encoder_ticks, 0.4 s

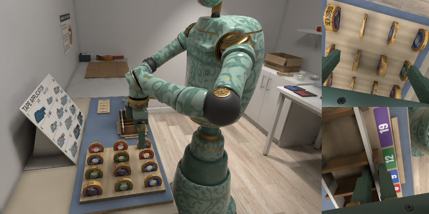R joints 56 18 -78 98 91 -115 20, 389 -39 64, 0 -1 -100, -100 -5 0, 13. L joints 65 60 -70 118 110 -112 96, 400 276 170, 0 0 -100, -6 100 0, 110. Torso joints 381. Base. Camera 448 948 602, -16 -89 -43, -99 17 4
2683,2252,1162,3166,3086,740,2279,13,2786,2728,1254,3394,3304,778,3136,110,381,0,0,2048

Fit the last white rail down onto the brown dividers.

2733,2271,1175,3185,3158,707,2294,13,2786,2727,1254,3393,3303,778,3136,110,382,0,0,2048
